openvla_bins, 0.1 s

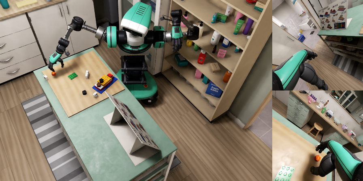R -605 -174 1819, 0 63 77, -84 42 -34, 57, tips 15 11 124, 24 83 125, 6 83 125, -10 41 66, -22 39 60. L 273 -340 1741, -1 64 77, -6 -77 63, 96, tips 15 12 123, 21 -106 124, 4 -106 125, -13 -107 122, -28 -104 102. Base. Camera 1412, 1 -63 -78

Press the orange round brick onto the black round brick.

116 127 133 128 139 141 151 128 128 128 128 128 128 128 128 128 128 128 128 128 128 128 128 128 128 128 128 128 255 128 128 128 128 128 128 128 128 128 128 128 128 128 128 128 128 128 128
